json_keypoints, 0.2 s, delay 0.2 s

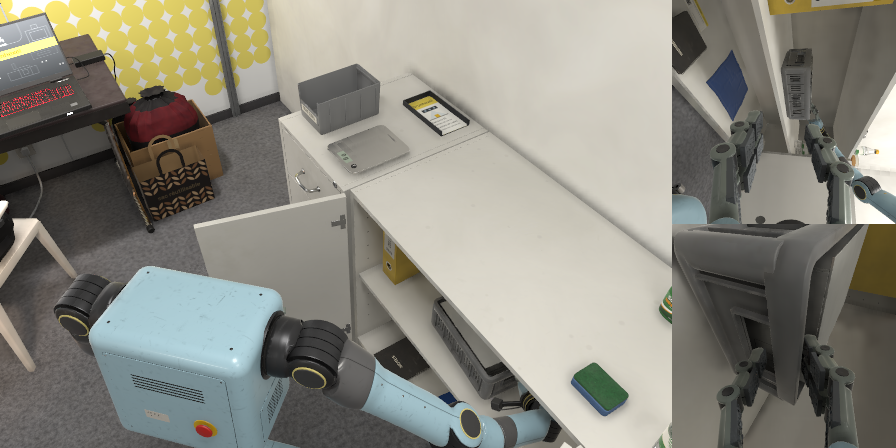R 434 -666 576, 86 25 -45, 37 32 87, 37. L 454 22 577, 32 -93 -19, -2 -20 98, 44. Camera -481 -465 1987, 67 22 -71, 26 -96 -4
{"right": {"points": [330.9, -695.5, 630.6, 423.3, -674.6, 551.5, 444.3, -656.5, 601.5]}, "left": {"points": [415.4, 132.9, 599.5, 453.1, 15.0, 608.2, 454.6, 28.0, 546.0]}}

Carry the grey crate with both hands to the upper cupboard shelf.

{"right": {"points": [323.8, -700.9, 635.7, 415.6, -680.0, 555.3, 438.0, -661.1, 608.9]}, "left": {"points": [415.5, 133.1, 599.7, 453.3, 15.2, 608.4, 454.7, 28.2, 546.3]}}
